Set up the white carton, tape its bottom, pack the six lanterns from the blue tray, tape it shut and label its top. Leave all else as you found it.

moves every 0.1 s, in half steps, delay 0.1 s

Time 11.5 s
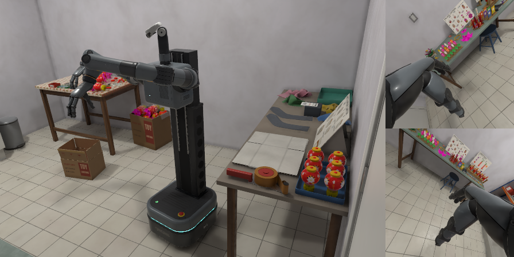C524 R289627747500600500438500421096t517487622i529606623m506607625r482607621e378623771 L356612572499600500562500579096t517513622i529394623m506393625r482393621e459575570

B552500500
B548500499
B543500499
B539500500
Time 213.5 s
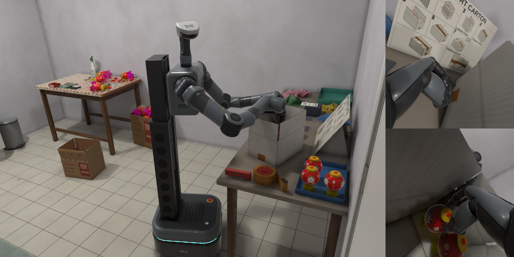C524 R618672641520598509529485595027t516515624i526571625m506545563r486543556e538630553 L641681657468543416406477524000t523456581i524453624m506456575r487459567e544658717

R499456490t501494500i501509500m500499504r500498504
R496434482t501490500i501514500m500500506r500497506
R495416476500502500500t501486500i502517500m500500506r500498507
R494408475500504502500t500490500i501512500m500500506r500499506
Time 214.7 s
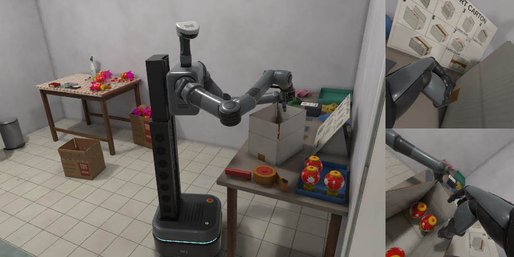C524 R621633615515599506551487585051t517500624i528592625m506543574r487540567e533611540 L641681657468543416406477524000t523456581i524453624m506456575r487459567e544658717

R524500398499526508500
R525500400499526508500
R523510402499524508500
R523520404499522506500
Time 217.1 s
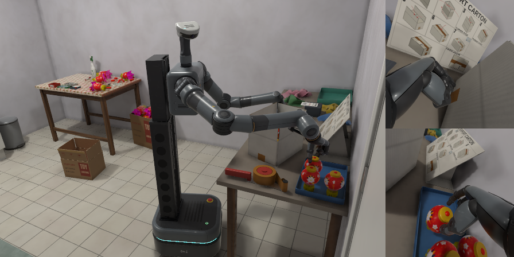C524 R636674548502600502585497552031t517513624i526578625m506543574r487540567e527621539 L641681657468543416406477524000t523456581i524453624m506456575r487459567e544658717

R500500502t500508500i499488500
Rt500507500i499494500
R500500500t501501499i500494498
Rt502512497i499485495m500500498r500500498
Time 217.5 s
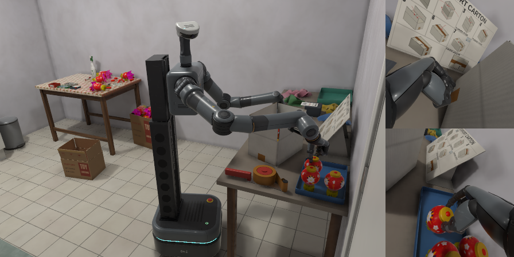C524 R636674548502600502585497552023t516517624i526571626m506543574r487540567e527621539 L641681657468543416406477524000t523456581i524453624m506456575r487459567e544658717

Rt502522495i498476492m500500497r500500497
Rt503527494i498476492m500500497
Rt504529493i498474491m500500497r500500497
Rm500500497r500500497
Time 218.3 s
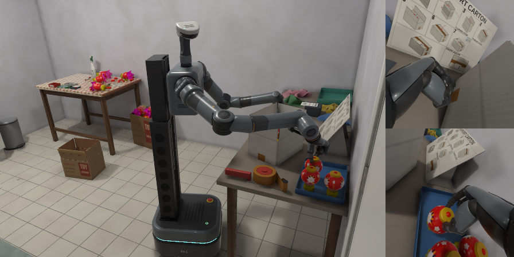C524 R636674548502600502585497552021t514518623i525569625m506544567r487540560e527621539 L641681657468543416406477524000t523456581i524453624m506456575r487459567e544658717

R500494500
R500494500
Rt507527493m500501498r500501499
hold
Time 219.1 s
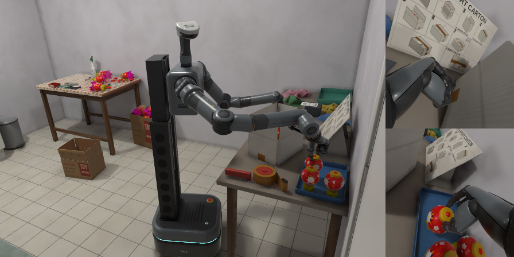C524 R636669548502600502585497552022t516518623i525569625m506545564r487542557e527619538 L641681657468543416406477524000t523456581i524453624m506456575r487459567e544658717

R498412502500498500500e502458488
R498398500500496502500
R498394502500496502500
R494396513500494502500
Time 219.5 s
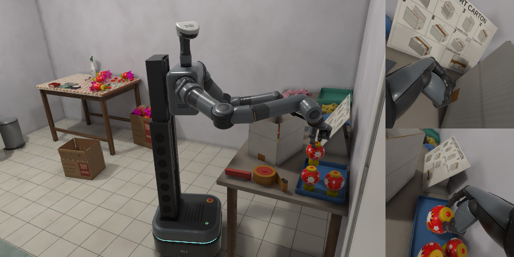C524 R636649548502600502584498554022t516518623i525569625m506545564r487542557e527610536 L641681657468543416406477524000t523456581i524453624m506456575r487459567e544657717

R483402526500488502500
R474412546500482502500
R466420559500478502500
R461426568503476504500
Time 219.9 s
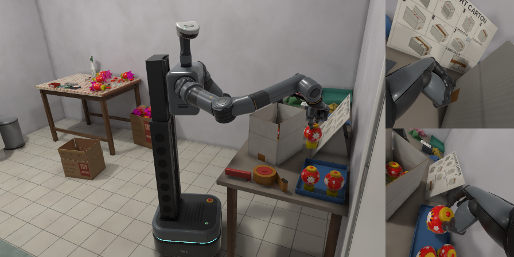C524 R630629557500600502577498563022t516518623i525569625m506545564r487542557e527604535 L641681657468543416406477524000t523456581i524453624m506456575r487459567e544657717

R459426572503474504500e504470499
R459426572503474504500
R460430574503474504500
R456444579503474504500
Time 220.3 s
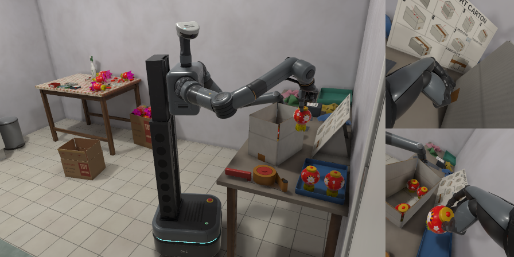C524 R621614573498600503564499577022t516518623i526569625m506545564r487542557e528599535 L641681657468543416406477524000t523456581i524453624m506456575r487459567e544658717

R455460583503474504500
R451478587503474504500
R448492592503474504500
R446500594503474504500
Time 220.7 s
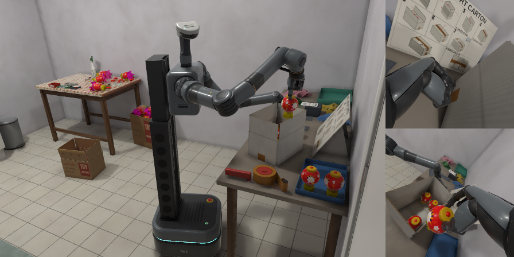C524 R611608592495600503548500588022t516518623i526569625m506545564r487542557e530598536 L641681657468543416406477524000t523456581i524453624m506456575r487459567e544658717

R446502594503474504500e511504507
R449510588501474504500
R454520577501476504500
R463546557503478504500
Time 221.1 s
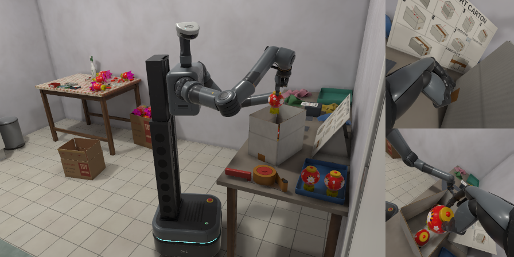C524 R600611610493600502531500595022t516518623i526569625m506545564r487542557e533600539 L641681657468543416406477524000t523456581i524453624m506456575r487459567e544658717

R476572534503480504500
R486594514503480504500
R490604503502482502500
R492610499502482502500
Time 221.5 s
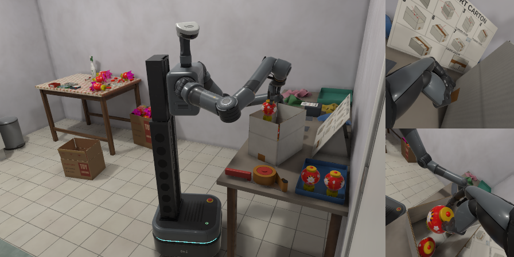C524 R596629615490599502517500599022t516518623i526569625m506545564r487542557e532609539 L641681657468543416406477524000t523456581i524453624m506456575r487459567e544658717

R490610499502482502500e486538498
R490608499500486502500e486536500
R488606498500488500500
R484602500500490500500
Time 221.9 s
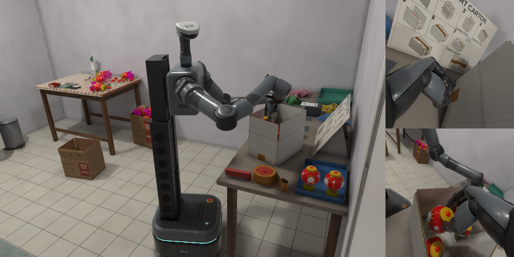C524 R594653615489599502505499600022t516518623i526569625m506545564r487542557e529618539 L641681657468543416406477524000t523456581i524453624m506456575r487459567e544658717

R482598498
R486580498
R490558499
R494534501
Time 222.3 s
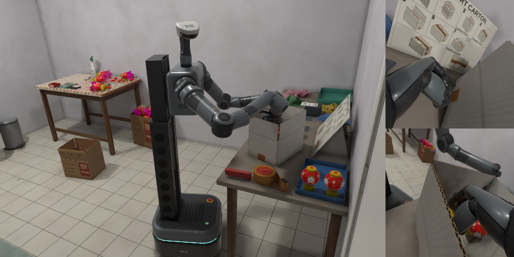C524 R591670614488599501503499600022t516518623i526569625m506545564r487542557e526625540 L641681657468543416406477524000t523456581i524453624m506456575r487459567e544658717

R498518500
hold
R500502500
hold
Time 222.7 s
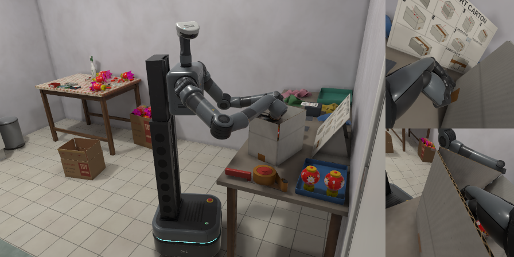C524 R591673614489599501503499600022t516518623i526569625m506545564r487542557e525626540 L641681657468543416406477524000t523456581i524453624m506456575r487459567e544658717

hold
R500500500t504514498i499486496
Rt499500500i500499500
Rt500499500i500501500
R500496500t500499500i500502500
R500488500t500499500i500502500
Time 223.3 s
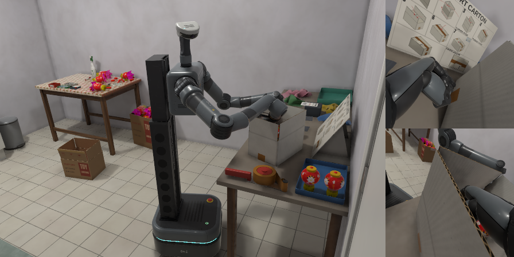C524 R591673614489599501503499600025t515516623i526571625m506545564r487542557e525626540 L641681657468543416406477524000t523456581i524453624m506456575r487459567e544658717

R502476500t500498500i500502500
R508456501t501493500i501509500m500499504r500499504
R517434504t501489500i501514500m500499507r500498506
R523414505500504500500t501486500i502517500m500499507r500498506e525464503
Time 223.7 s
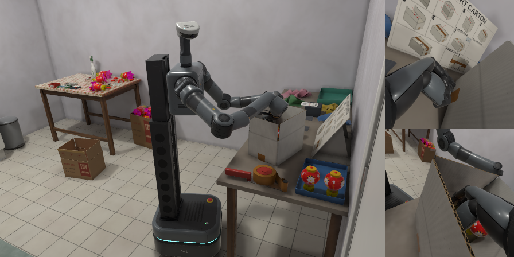C524 R592666614489599501503499600032t516512624i526577625m506544566r487541559e527623540 L641681657468543416406477524000t523456581i524453624m506456575r487459567e544658717

R525404505500508500500m500500506r500499505e525460503
R520398501498512498500t500495500m500500504r500500504e518454498
R514402496497518496500m500500503e507458493
R512412486497524496500
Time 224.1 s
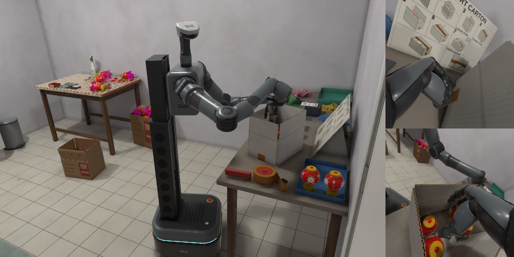C524 R597645615490599501510500599051t516500624i528591625m506543573r487540566e531614539 L641681657468543416406477524000t523456581i524453624m506456575r487459567e544658717

R515434476497528496500
R519462463495530497500
R523482450495534495500
R525496446495536495500
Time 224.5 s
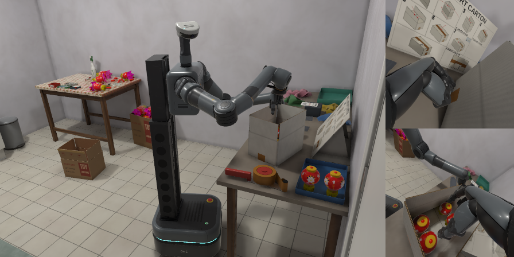C524 R600633609493600500531502595051t516500624i528591625m506543574r487540566e527608536 L641681657468543416406477524000t523456581i524453624m506456575r487459567e544658717

R527498444493536495500
R527498444493536495500
R526500442495538495500
R527500444495536495500
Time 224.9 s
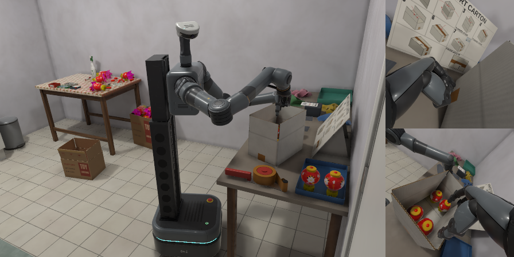C524 R606633597496600498556504583051t516500624i528591625m506543574r487540566e521606532 L641681657468543416406477524000t523456581i524453624m506456575r487459567e544658717

R527498444493536493500
R527500444493536493500
R526500442493536495500
R528506440495536495500e485486492
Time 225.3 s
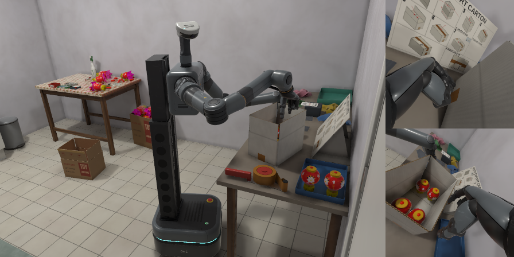C524 R612632584500600494576504565051t516500624i528591625m506543574r487540566e518604530 L641681657468543416406477524000t523456581i524453624m506456575r487459567e544658717

R532512435495534495500
R535522429495530495500
R540534420495526495500
R541544416495524497500
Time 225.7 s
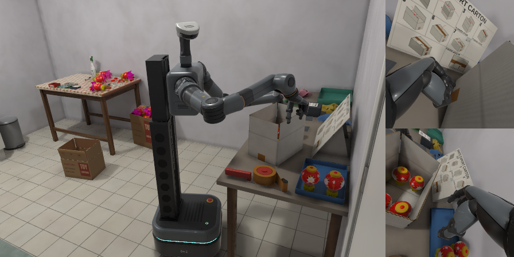C524 R619636569501600491590503544051t516500624i528591625m506543574r487540566e516604529 L641681657468543416406477524000t523456581i524453624m506456575r487459567e544658717

R541546414495522497500
R541546414495522497500
R541546414495522495500
R541546414495524495500
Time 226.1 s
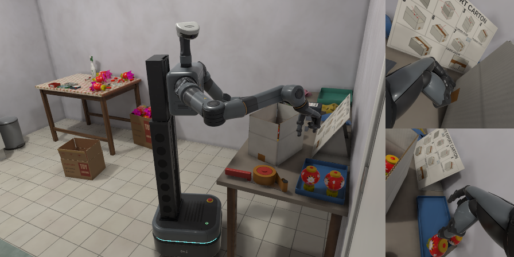C524 R628646551501599488596502528051t516500624i528591625m506543574r487540566e518608530 L641681657468543416406477524000t523456581i524453624m506456575r487459567e544658717

R543546415495524497500
R543546415495522497500
R543546413495522495500
R541544418495522495500
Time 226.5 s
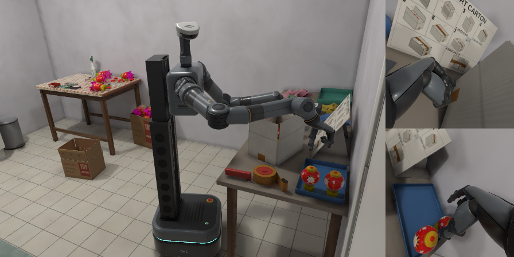C524 R637655532501599486599500511051t516500624i528591625m506543574r487540566e524613534 L641681657468543416406477524000t523456581i524453624m506456575r487459567e544658717

R536538426495520497500
R529528446497514496500
R519518465497510496500
R510510485
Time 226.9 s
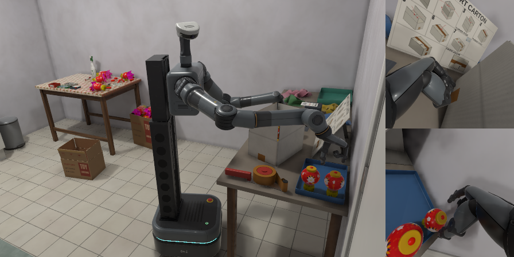C524 R644663517501599484600498498051t516500624i528591625m506543574r487540566e532615540 L641681657468543416406477524000t523456581i524453624m506456575r487459567e544658717

R501502496
hold
hold
R502528500t501503500i500498500
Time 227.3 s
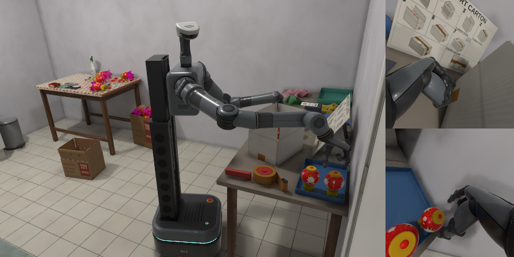C524 R645664516502599483600498497051t516500624i528591625m506543574r487540566e532615540 L641681657468543416406477524000t523456581i524453624m506456575r487459567e544658717

R504554499t500508500i499493500
R504552499t500512500i499489500
R502534500t500511500i499489500e505506507
R498516498t500510500i499489500
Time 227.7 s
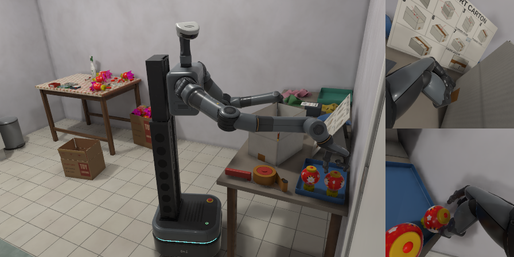C524 R646672516502599483600498497037t517509624i527583625m506543574r487540566e533618543 L641681657468543416406477524000t523456581i524453624m506456575r487459567e544658717

R498504500t500509500i499488500
Rt500508500i499488500
Rt500507500i499494500
Rt501502499i500494498
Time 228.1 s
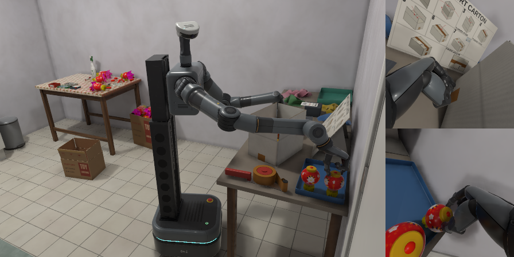C524 R646674516502599483600497497023t516517624i526571626m506543574r487540566e533618543 L641681657468543416406477524000t523456581i524453624m506456575r487459567e544658717

Rt502513497i499485495m500500498r500500498
Rt503523494i498475491m500500497r500500497
Rt503527494i498475491m500500497
R500500500t504528493i498473490m500500497r500500497
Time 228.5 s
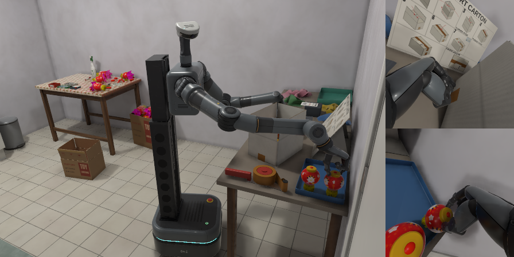C524 R646674516502599483600497497022t516518623i526569625m506543573r487540565e533618543 L641681657468543416406477524000t523456581i524453624m506456575r487459567e544658717

Rm500500497r500500497
R500498500m500500497
R500496500m500500497r500500497
R500494500
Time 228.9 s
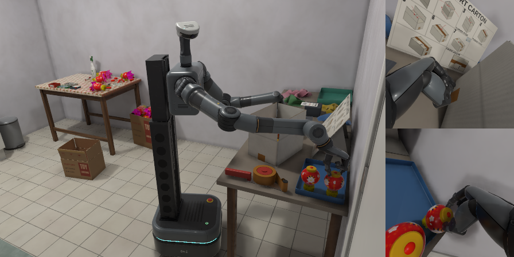C524 R646674516502599483600498497021t514518623i525569625m506543568r487540561e533618543 L641681657468543416406477524000t523456581i524453624m506456575r487459567e544658717

R500494500t507528493m500500497r500501497
R498494500
R498494500
Rm500501498r500501499
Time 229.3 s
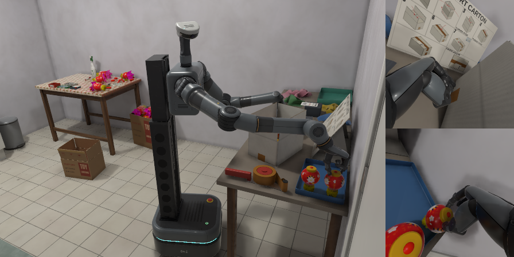C524 R645673516502599483600497497021t515518623i525569625m506543565r487541558e533618542 L641681657468543416406477524000t523456581i524453624m506456575r487459567e544658717

hold
hold
R500484500
R500462500
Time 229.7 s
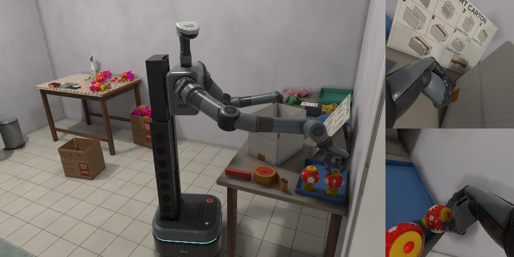C524 R645672516502599483600498497022t515518623i525569625m506544564r487542557e533618542 L641681657468543416406477524000t523456581i524453624m506456575r487459567e544658717

R500434500500498500500
R500412500
R500398502500498500500
R499392504500498500500
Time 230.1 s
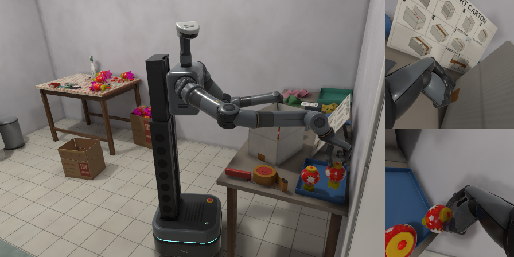C524 R646657515502599483600497498022t515518623i525569625m506544564r487542557e532611540 L641681657468543416406477524000t523456581i524453624m506456575r487459567e544658717

R495402519500496500500
R489414538500494500500e484464484
R480432563500492502500
R473446582500490502500
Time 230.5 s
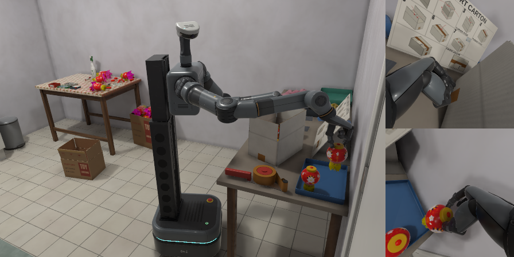C524 R644637521503598483600497502022t515518623i525569625m506544564r487542557e529604536 L641681657468543416406477524000t523456581i524453624m506456575r487459567e544658717

R470456593500488502500
R469458595500488500500
R469456599502488500500
R469458599502488502500
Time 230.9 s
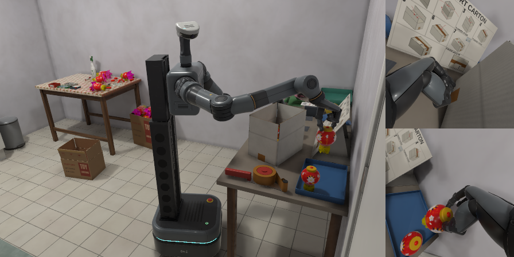C524 R637627541505598482599497510022t515518623i525569625m506544564r487542557e524602533 L641681657468543416406477524000t523456581i524453624m506456575r487459567e544658717

R471458597502488502500t508528493r500501499
R471458597500488502500
R469456599500488502500e511480505
R469456597502488500500
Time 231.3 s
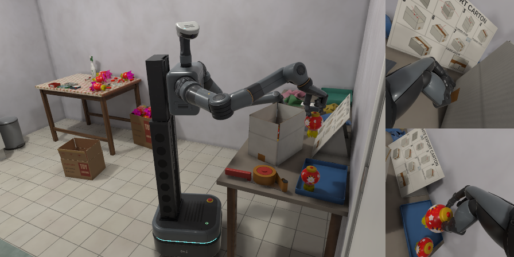C524 R631618562506598483598498519022t517518623i525569625m506544564r486543556e525599534 L641681657468543416406477524000t523456581i524453624m506456575r487459567e544658717

R469458597502488500500
R469464599500486502500
R469474599500482502500t504529493
R470484603500478500500
